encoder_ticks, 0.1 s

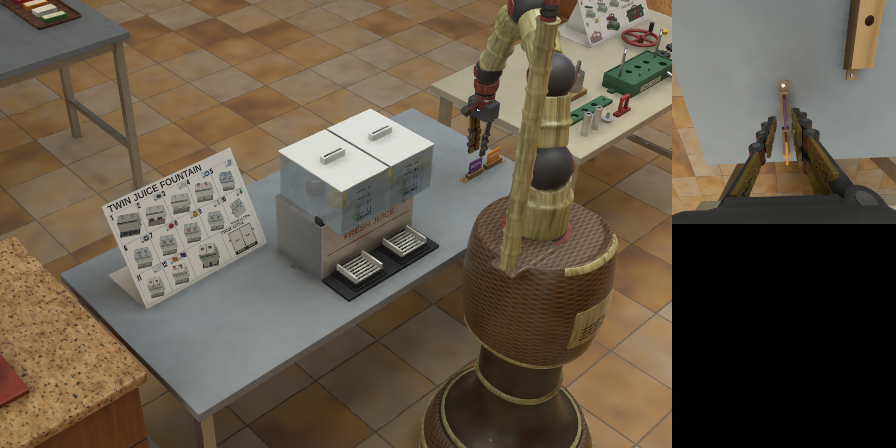R joints 34 18 38 89 0 34 56, 488 -310 106, 0 -1 -100, 100 0 0, 24. Torso joints 192. Base. Camera -982 1626 1616, 59 -53 -61, -66 -75 1
2436,2255,2485,3061,2046,2432,2688,24,192,0,0,2048

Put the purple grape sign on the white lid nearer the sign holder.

2434,2268,2490,3054,2046,2421,2687,24,192,0,0,2048
